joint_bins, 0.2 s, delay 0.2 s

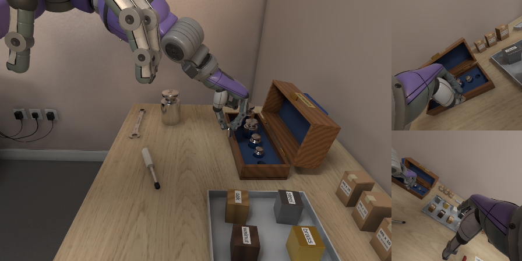R joints 148 8 -72 100 -94 108 -90, 412 82 317, 0 0 -100, 100 0 0, 96, tips 15 -12 123, 21 106 124, 4 106 125, -13 107 122. L joints -16 126 26 92 86 -35 47, 606 380 94, 4 1 -100, -99 -15 -5, 8, tips 15 -34 124, 23 -56 126, 6 -58 126, -10 -43 56. Torso joints 400. Camera 511 -146 380, 2 86 -50, 100 -1 3

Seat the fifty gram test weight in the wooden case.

129 127 128 127 128 128 128 255 128 128 128 128 128 128 128 128 128 128 128 128 105 139 149 108 127 123 131 0 128 128 128 128 128 128 128 128 128 128 128 128 127
